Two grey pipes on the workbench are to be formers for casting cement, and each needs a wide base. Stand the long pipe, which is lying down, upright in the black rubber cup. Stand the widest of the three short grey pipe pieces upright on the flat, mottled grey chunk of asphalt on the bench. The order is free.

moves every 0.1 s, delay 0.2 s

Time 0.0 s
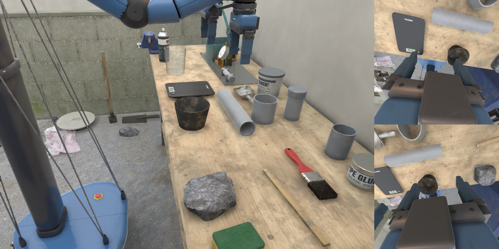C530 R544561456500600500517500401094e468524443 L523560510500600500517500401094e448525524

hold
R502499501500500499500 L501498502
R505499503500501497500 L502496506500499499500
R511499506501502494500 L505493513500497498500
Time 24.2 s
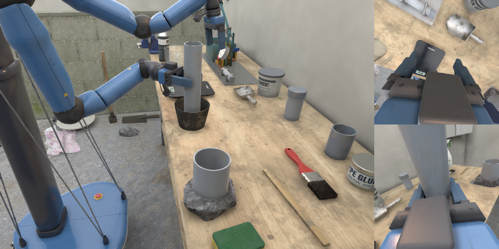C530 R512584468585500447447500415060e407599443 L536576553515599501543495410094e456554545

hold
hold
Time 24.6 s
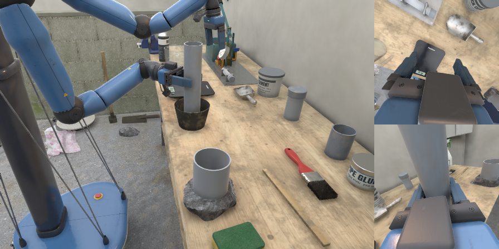C530 R512584468585500447447499415060e407599443 L536577553515599501543495410094e456554545

hold
R500500500500500500534
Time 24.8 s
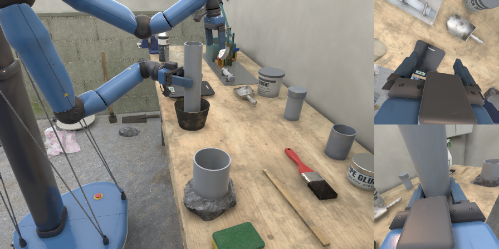C530 R512584468585500447447500415060e407599443 L536576553515599501543495410094e456554545

hold
hold
hold
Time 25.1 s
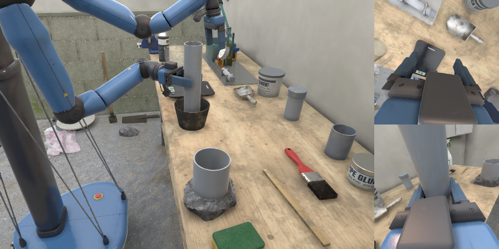C530 R512584468585500447447499415060e407599443 L536576553515599501543495410094e456554545

hold
hold
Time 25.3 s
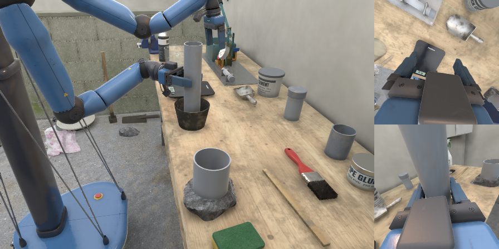C530 R512584468585500447447499415077e407599443 L536576553515599501543495410094e456554545

hold
hold
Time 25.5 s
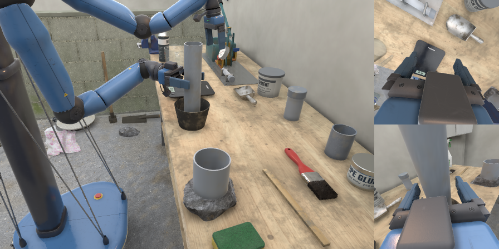C530 R512584468585500447447499415094e407599443 L536576553515599501543495410094e456554545

R497499501
R494499503
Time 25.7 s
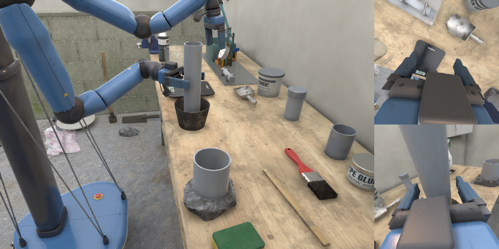C530 R512584468585500447447499415094e407599443 L536576553515599501543495410094e456554545

R487498507
R479497512
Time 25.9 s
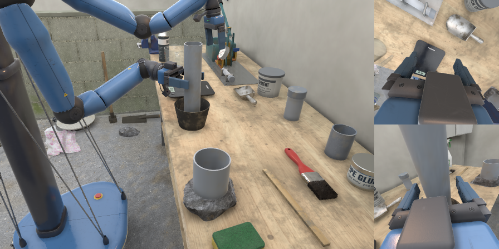C530 R510584469585500447447499415094e407599443 L536576553515599501543495410094e456554545

R472496518
R466495521
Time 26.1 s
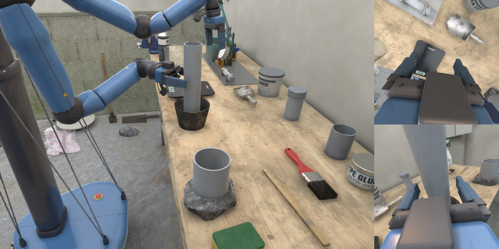C530 R506583472585500447447500415094e406600443 L536576553515599501543495410094e456554545

R465495521
R469496519
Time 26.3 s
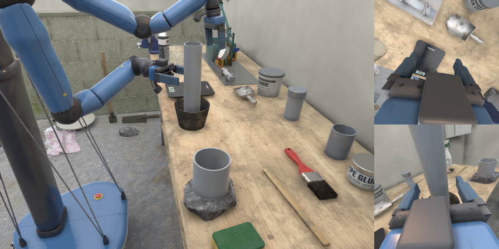C530 R497582478585500447447500415094e404600444 L536576553515599501543495410094e456554545

R477497514
R485497509
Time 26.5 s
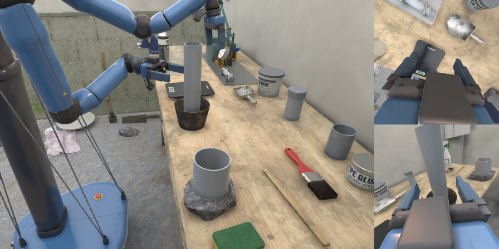C530 R492582481585500447447499415094e403600444 L536576553515599501543495410094e456554545

R492498505
hold
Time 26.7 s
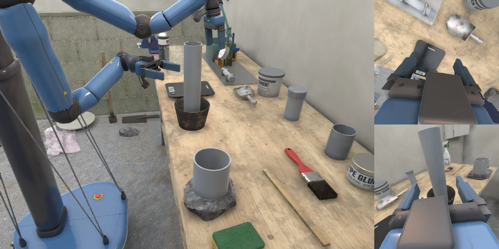C530 R488581483585500447447499415094e402600445 L536576553515599501543495410094e456554545

R499500500
hold
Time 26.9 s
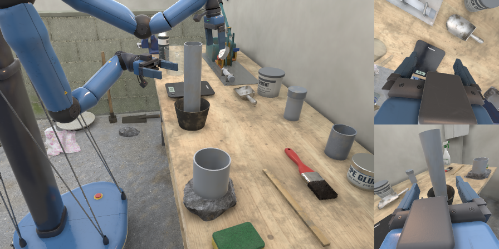C530 R488581483585500447447499415094e402600445 L536576553515599501543495410094e456554545

hold
hold
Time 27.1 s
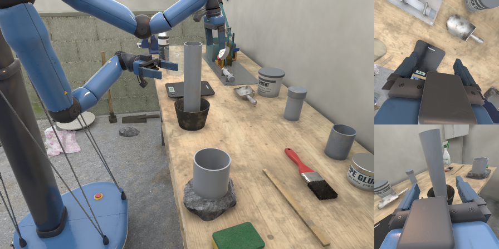C530 R487581483585500447447499415094e402600445 L536576553515599501543495410094e456554545

hold
hold
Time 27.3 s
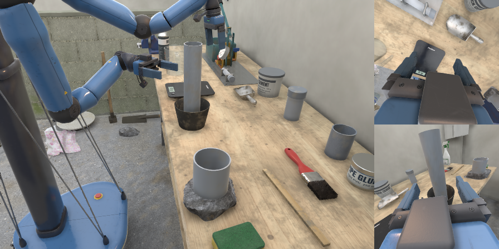C530 R487581483585500447447499415094e402600445 L536576553515599501543495410094e456554545

hold
hold
